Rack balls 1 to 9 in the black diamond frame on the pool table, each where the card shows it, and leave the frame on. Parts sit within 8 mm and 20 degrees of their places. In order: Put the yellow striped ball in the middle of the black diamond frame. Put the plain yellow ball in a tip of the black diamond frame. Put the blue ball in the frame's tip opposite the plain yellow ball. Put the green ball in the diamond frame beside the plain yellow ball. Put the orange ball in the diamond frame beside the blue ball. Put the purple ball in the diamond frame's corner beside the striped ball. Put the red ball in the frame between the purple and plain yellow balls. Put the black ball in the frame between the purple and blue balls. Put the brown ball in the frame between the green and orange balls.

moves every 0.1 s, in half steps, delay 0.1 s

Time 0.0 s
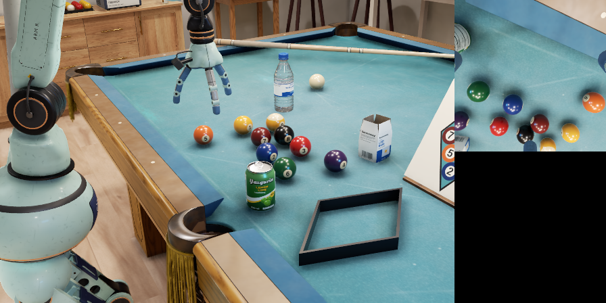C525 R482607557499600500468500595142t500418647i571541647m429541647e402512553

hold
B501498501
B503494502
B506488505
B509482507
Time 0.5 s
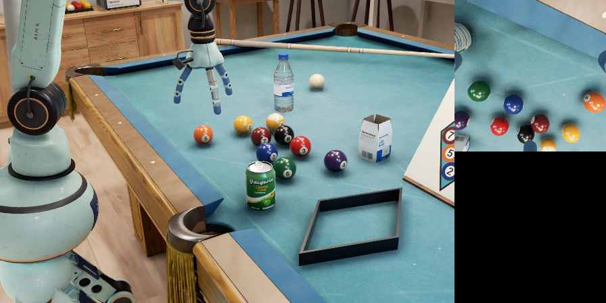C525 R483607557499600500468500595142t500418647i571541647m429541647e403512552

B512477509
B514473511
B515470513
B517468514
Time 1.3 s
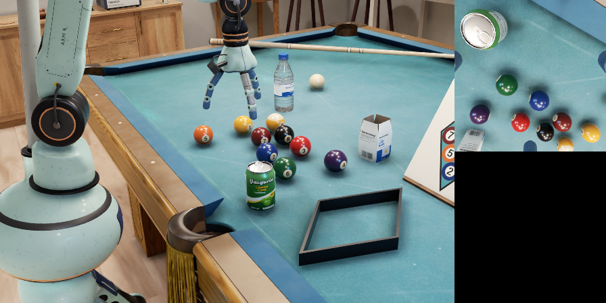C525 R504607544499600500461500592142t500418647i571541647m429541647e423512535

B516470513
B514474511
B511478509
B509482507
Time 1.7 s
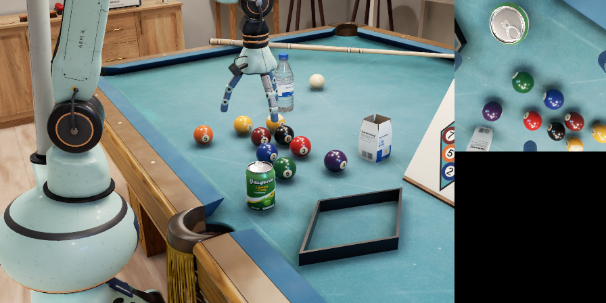C525 R515607539499600500458500591142t500418647i571541647m429541647e435512526

B506487505
B503493503
hold
hold
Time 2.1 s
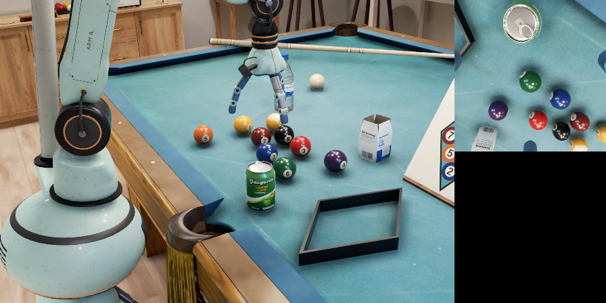C525 R519607536499600500456500590142t500418647i571541647m429541647e440512522

hold
hold
hold
R500502510t500512500i490494500m510494500
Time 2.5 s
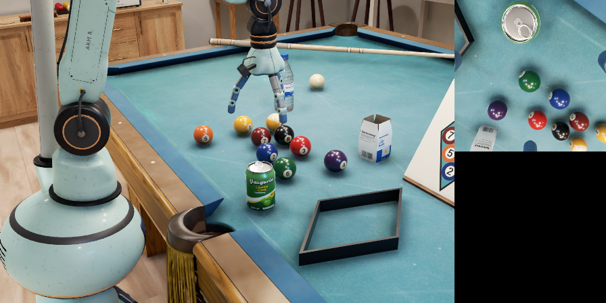C525 R518607537499600500456500590142t500418647i571541647m429541647e439512522

R501506522
R505510538t500510499i491495499m509495499
R509514553t500507499i491495499m509495499
R512518573501502498500t500506500i490495500m510495500
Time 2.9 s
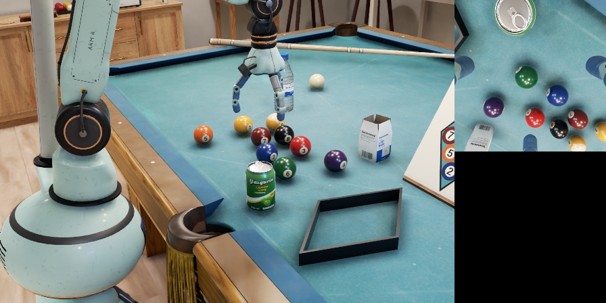C525 R519609543499600500456500590122t500431647i559534647m441534647e441512523

R511520586501504498500t500505500i490494500m510494500
R513524596t500506500i489494500m511494500
R514526600502502500500t500507500i490494500m510494500
R515526601502504500500t500508500i496497500m504497500
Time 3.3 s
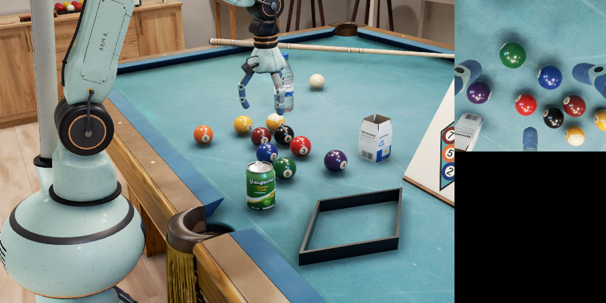C525 R522614562500600499458501591097t500439646i546527647m454527647e448515529

R513524602502504500500t500509500i496498500m504498500
R513524602502504500500t500509500
R514526600502504500500t500501500i494496499m506496499
R514526600502504501500t500512499i480488496m520488496
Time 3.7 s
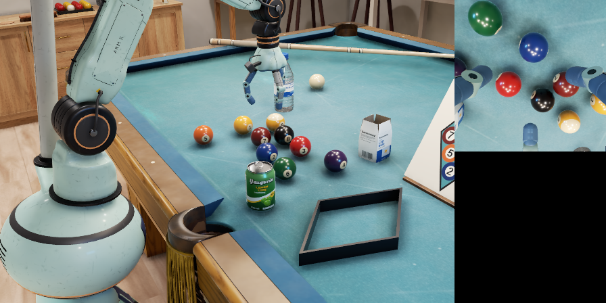C525 R525619585500600499461501592082t500450647i542524647m458524647e457522539

R515526601t500505500i494497500m506497500
R514526600502504500500t500501500i506504501m494504501
R512526600
R514528600502504500500
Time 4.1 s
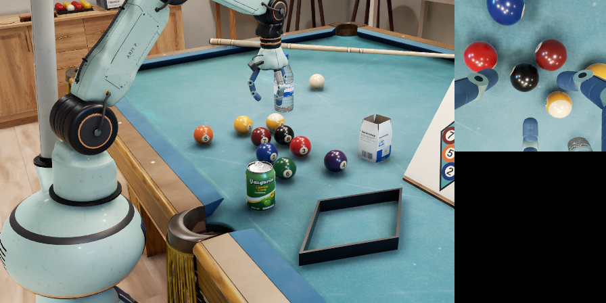C525 R528625608499600500464500593071t500454646i536521646m464521646e465532552

R514534598
R513544596502504500500
R511550588
R511558569501502498500
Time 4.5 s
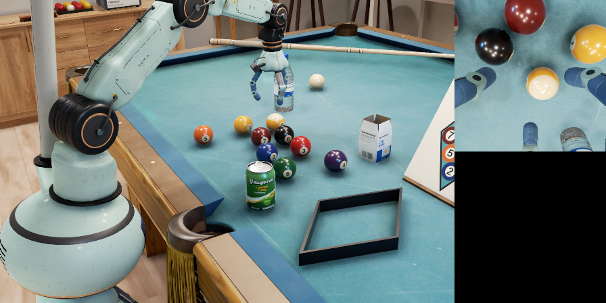C525 R530633629499600500466500594079t500453646i541524646m459524646e472548566

R508562550501502498500
R505554528
R503540512
R501520504
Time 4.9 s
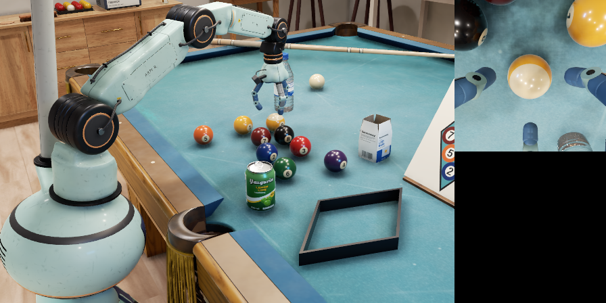C525 R532646639500600500467500594079t500453646i541524646m459524646e475563575

hold
hold
hold
R502518500t500505500i496497500m504497500
R504534499
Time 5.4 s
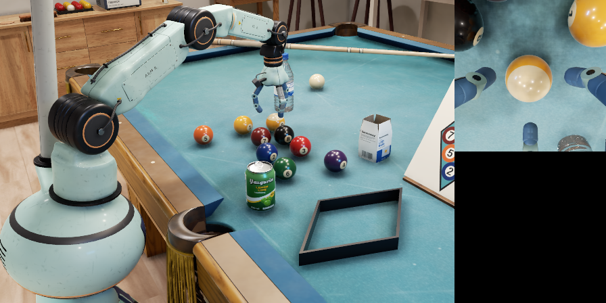C525 R532647639500600500467500594079t500453646i541524646m459524646e475564576

R504540501t500505500i496497500m504497500
R502534501t500505500i496498500m504498500
R500526500t500505500i496498500m504498500
R500516500t500505500i496498500m504498500
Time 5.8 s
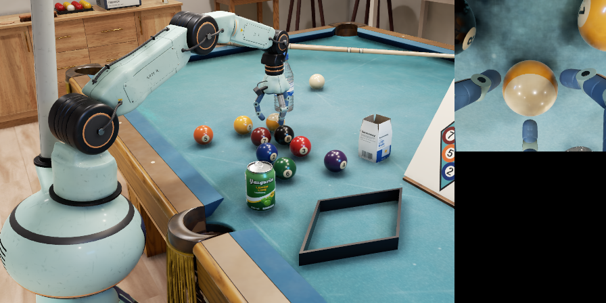C525 R533655639500600500467500594068t500459647i537521647m463521647e476568577

R500508500t500505500i496498500m504498500
R500502500t500499500i499500500m504498500
Rt500501500i499499500m501499500
Rt500508498i490494497m510494497
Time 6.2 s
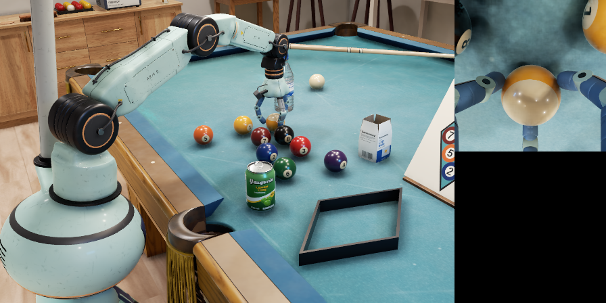C525 R533657639500600500467500594061t500462647i534520647m467519647e477569577

Rt500517496i481489494m518489494
Rt500520494i475486491m524486491
R500498500498500500500i476486491
R500486500
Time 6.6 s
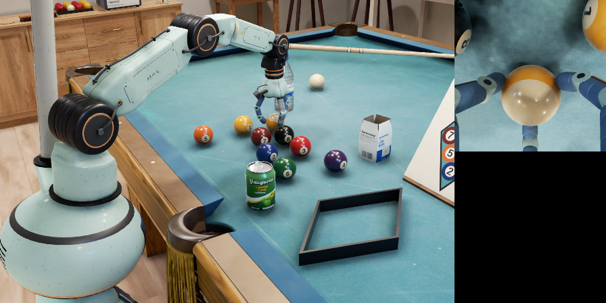C525 R533657639500600500467500594058t500464646i532519646m468518646e477569577

R500470500i477486491m523487491
R502446493
R504428483500502500500
R508422459
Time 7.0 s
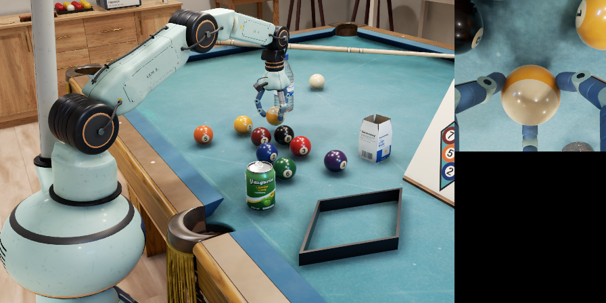C525 R533649638500600499467501595058t500464646i532519646m468518646e476566576

R513430435500502502500
R520444413
R521464402500502500500
R522478396498504500500
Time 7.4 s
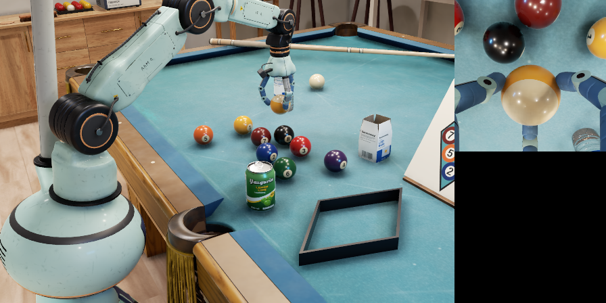C525 R536635622500600500469500595058t500464646i532519646m468518646e475552567

R522488396498504500500
R524496395
R523498393500502500500
R523498393498504500500
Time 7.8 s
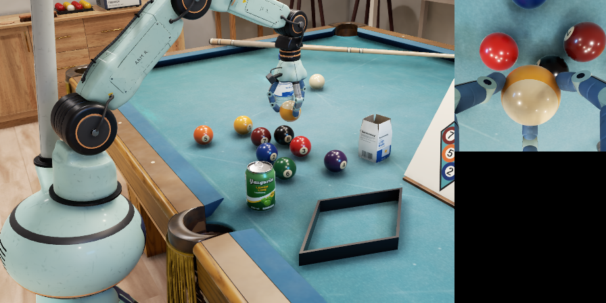C525 R541633599499600500471500596058t500464646i532519646m468518646e474541554

R523498393
R524500395498502500500
R523498393500504500500
R523498391
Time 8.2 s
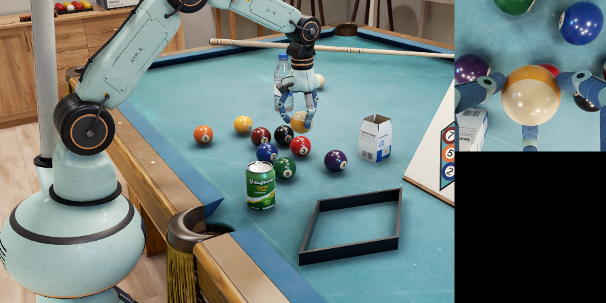C525 R547633576499600500473500596058t500464646i532519646m468518646e475536543

R523498393498504499500
R523500393
R523498393498502500500i478485491
R523498393500504500500
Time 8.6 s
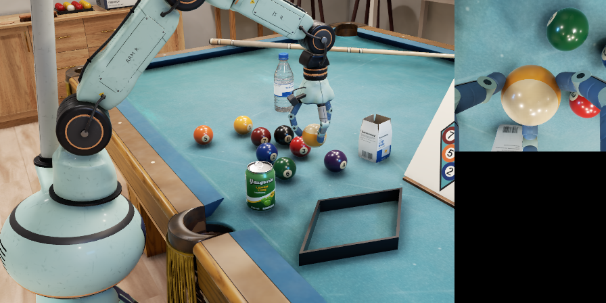C525 R552633552500600500476500597058t500464646i532519646m468518646e476533533

R523498393
R523498393498502499500
R523500393498504500500
R523502393
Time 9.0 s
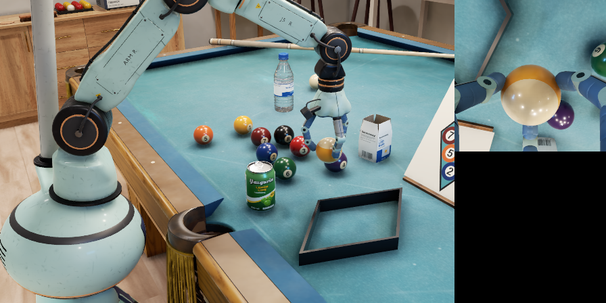C525 R557633528500600500478500598058t500464647i533518646m469518646e478533524

R522506396498502500500
R522510396498502499500
R523520400500504498500
R520534413
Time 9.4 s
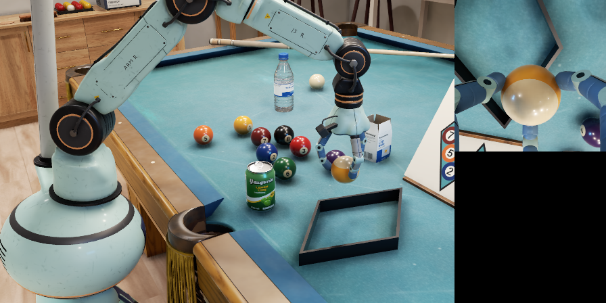C525 R562635505499600500480500598058t500464647i533518646m469518646e483537514

R514548433
R509546461
R504538483498502500500
R501520496
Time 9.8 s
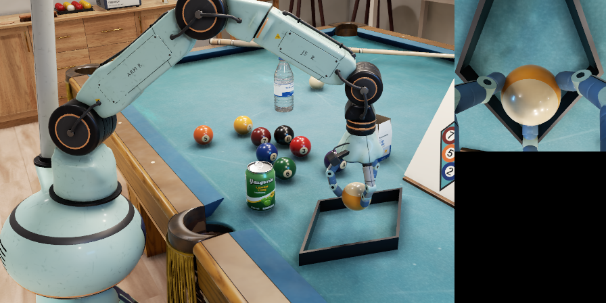C525 R565645492500600500481500598058t500464647i533518646m469518646e488543507

hold
hold
hold
hold
R498516500
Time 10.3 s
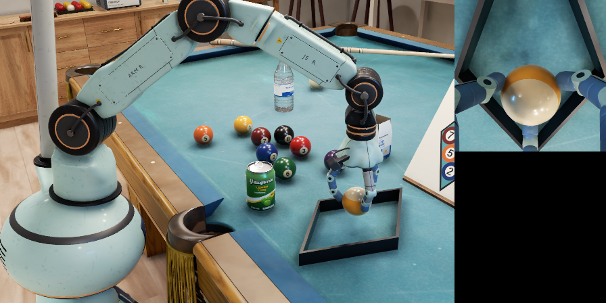C525 R565646492499600500482500598058t500464647i533518646m469518646e489545507

R496532501
R499536502
R500532502
R500524500501500498500
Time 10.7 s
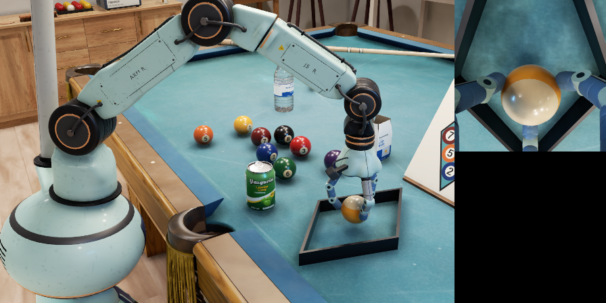C525 R565653492499600500482500598058t500464647i533518646m469518646e491546507

R498516500
R498510500
R500506500
hold
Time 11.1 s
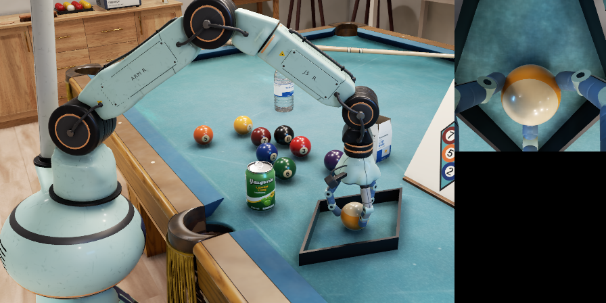C525 R565657492500600500482500598058t500464647i533518646m469518646e492548507

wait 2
Rt500510497i488493497m511493497
R500496500t500501500i499500500m501500500
R500488500t500498500i502501500m498501500
R500476500t500496500i503502500m497502500
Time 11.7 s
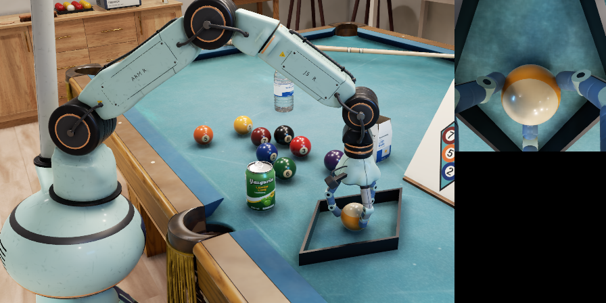C525 R565657492500600500482500598059t500463647i533519647m468519647e492548507

R499458502498500500500t500490500i508504500m492505500
R496442509i507504500
R488432528
R481430548
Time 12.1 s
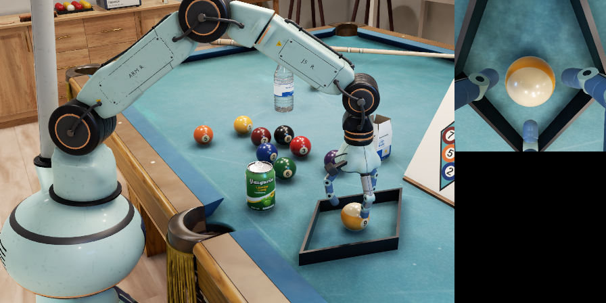C525 R564648493500600499482501598076t500454647i540523647m461523647e489544508

R472440569i500501500
R465456585m499500500
R461472594500498502500
R460486598
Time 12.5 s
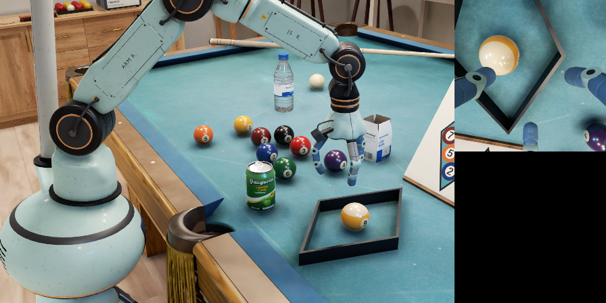C525 R559635507501600499482501598080t500452647i541524646m459524647e480534515

R461494602
R461498600
R459500601
R460500598
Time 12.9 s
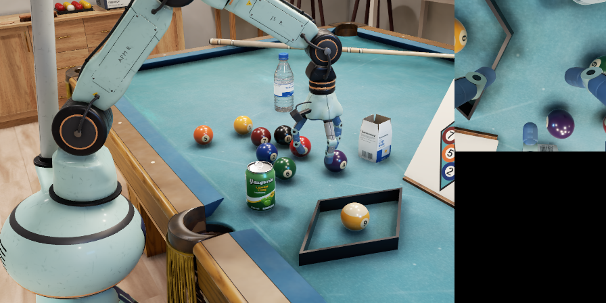C525 R550633529500600499481501598080t500452647i541524646m459524647e473529524

R461500600
R461500600502500501500
R459500603
R459500601
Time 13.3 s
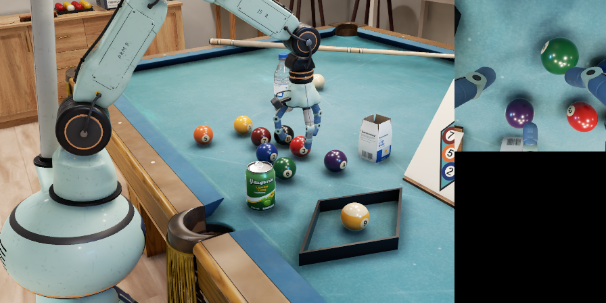C525 R541633551500600499481501598080t500452647i541524646m459524647e468526531

R460500598
R461500600
R459500601
R460500598502498500500
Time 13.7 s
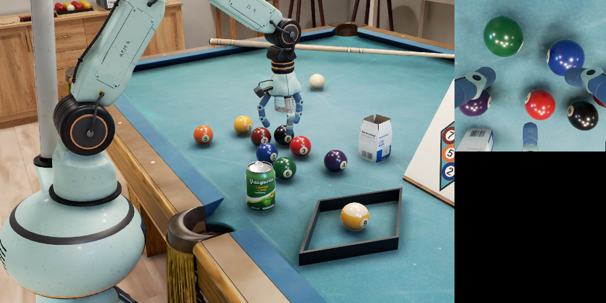C525 R532633574500600499481501598080t500452647i541524646m459524647e465526539

R461500600
R461500600
R460500598
R458502599
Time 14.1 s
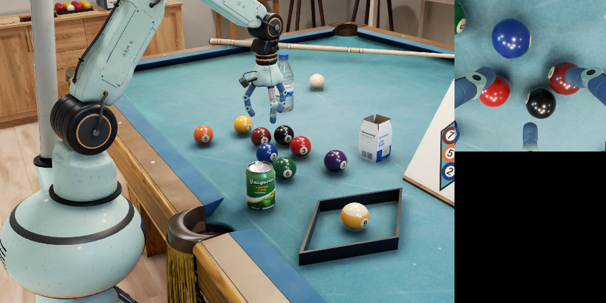C525 R523633596500600499480501598080t500452647i541524646m459524647e463529548

R459504601502500501500
R461508600
R462516598
R461526594
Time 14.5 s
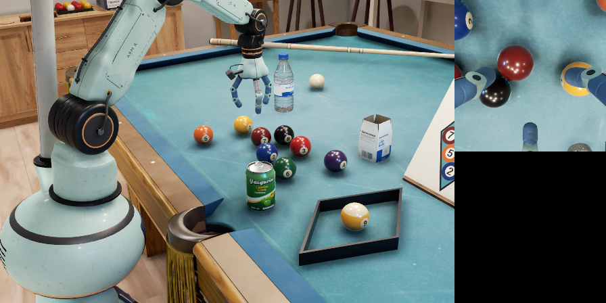C525 R514634618500600499480501598080t500452647i541524646m459524647e462534559

R466540578
R475552560
R488548534
R495540514
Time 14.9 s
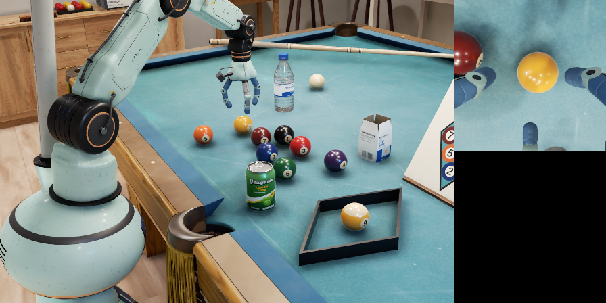C525 R506642635500600499480501598080t500452647i541524646m459524647e462543570

R499522502
R500506500
hold
R500500500
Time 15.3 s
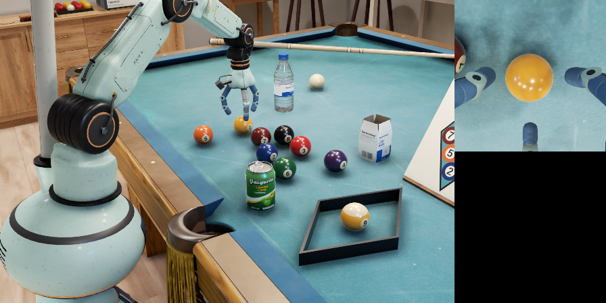C525 R505647637500600500480500598080t500452647i541524646m459524647e462546573

R500504500t500505500i496497500m504498500
R502516500
R501530498t500505500i496497500m504497500
R501536498t500505500i496497500m504497500
R502534500t500505500i496498500m504497500
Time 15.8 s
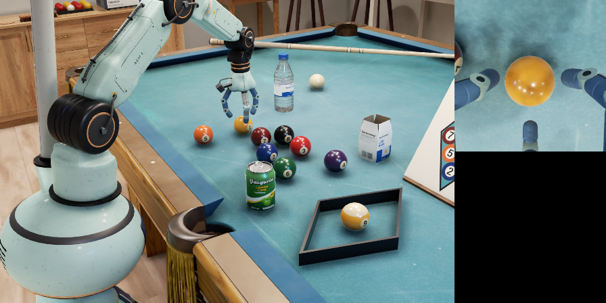C525 R506651637500600500480500598071t500457647i538522647m462522647e463547573

R500526500t500505500i496498500m505498500
R500516500t500506500i496498500m505498500
Rt500501500i499500500m505498500
R500504500m504497500
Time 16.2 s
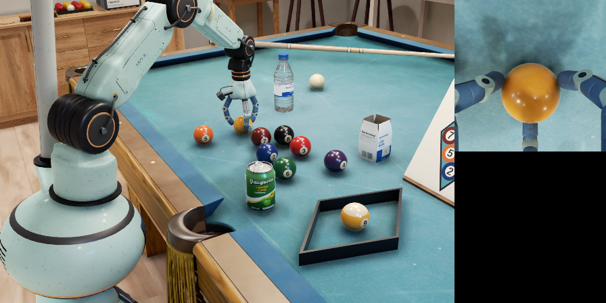C525 R506656637500600500480500598061t500462647i534520647m467519647e464550575

Rt500506499i494496499m505497499
Rt500514496i484491495m513492495
R500502500t500521493i476486491m522487491
R500488500t500521493i475486491m523487490
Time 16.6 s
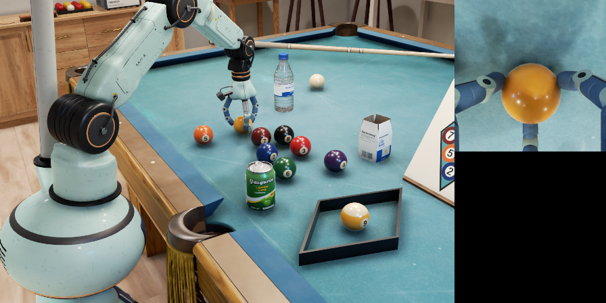C525 R506657637500600500480500598058t500463647i533519646m469518646e464550575

R502472500
R505448495502500500500i476485491
R508430484
R522422464
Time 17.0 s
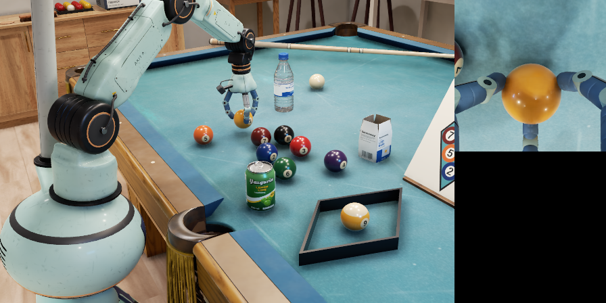C525 R507649636500600501480499598057t500464646i533519646m469518646e463547573

R536428444
R546446427
R553464415
R557480412
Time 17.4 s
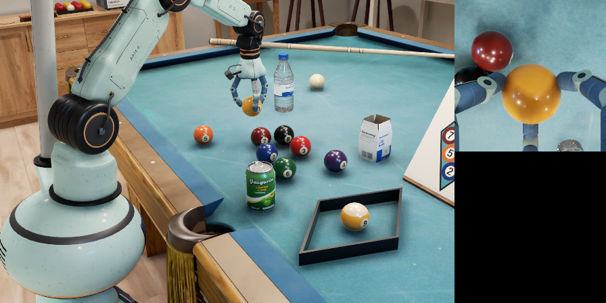C525 R515635623500600501480499598057t500464646i533519646m470518646e463538563

R558488410
R556496410
R558498408
R558500408
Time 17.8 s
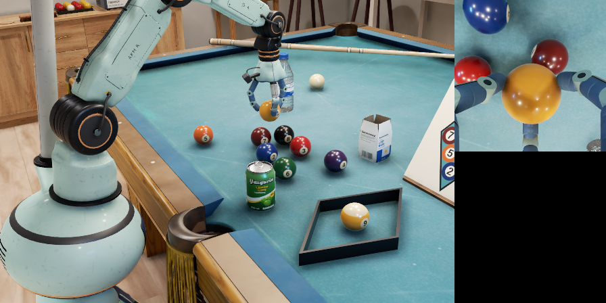C525 R528633603500600501480499598057t500464646i533519646m470518646e466534553

R558498410
R558498410498500499500
R560498407
R556498410
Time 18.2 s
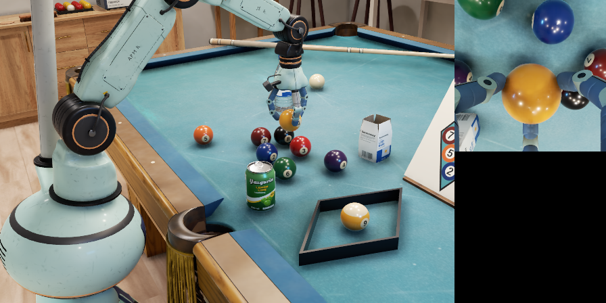C525 R541633582500600501480499598057t500464646i533519646m470518646e471533545

R556500408
R558500408
R558498410
R558498408
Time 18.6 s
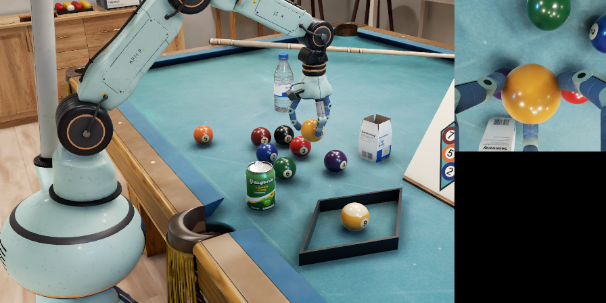C525 R554633562500600501480499598057t500464646i533519646m470518646e477535537

R558500408
R558500408
R558500408
R556500410i477484491
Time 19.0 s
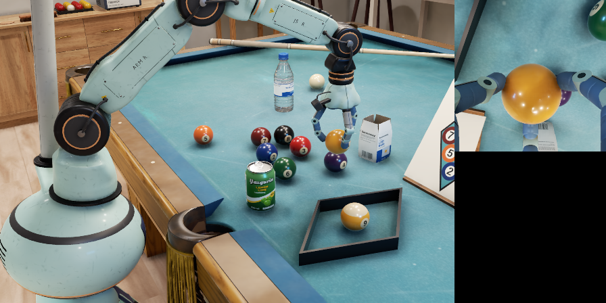C525 R566633542500600501480499598057t500464646i533519646m470518646e485541529

R558504408
R556512410
R553522415
R547536425498502499500
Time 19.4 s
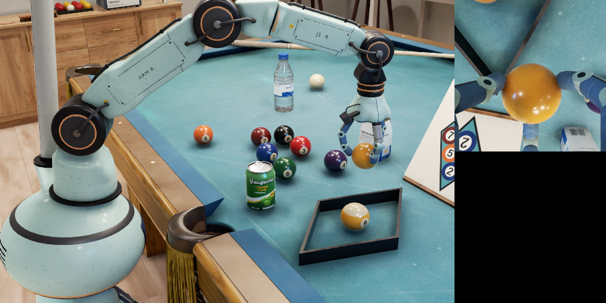C525 R579635522499600501480499598057t500464646i533519646m470518646e493551520

R539546439
R522544466
R509536487
R501520498
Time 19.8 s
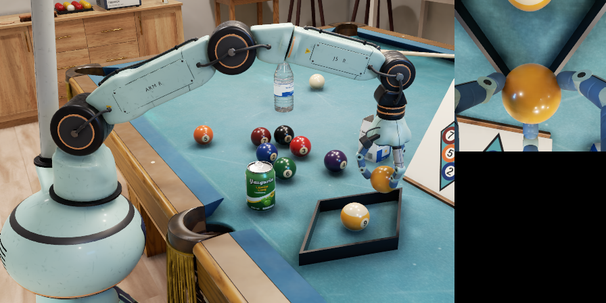C525 R586645511500600500481500598057t500464646i533519646m470518646e501563514

hold
R500498500
hold
R500502500
R500514500
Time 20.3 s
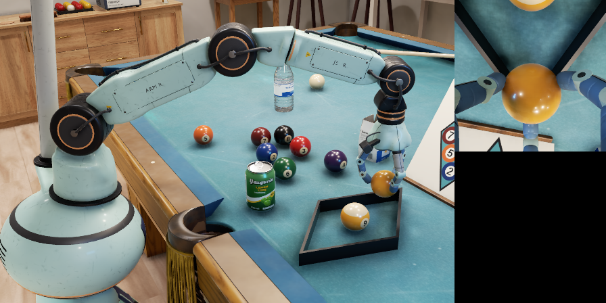C525 R586646511500600500481500598057t500464646i533519646m470518646e501565514

R501526498
R501532498
R500532498
R500524500
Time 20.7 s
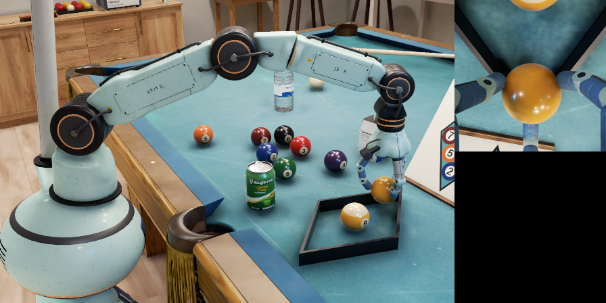C525 R587652510500600500481500598057t500464646i533519646m470518646e502567514

R500516500
R500508500i476485491m522486491
R500504500
hold
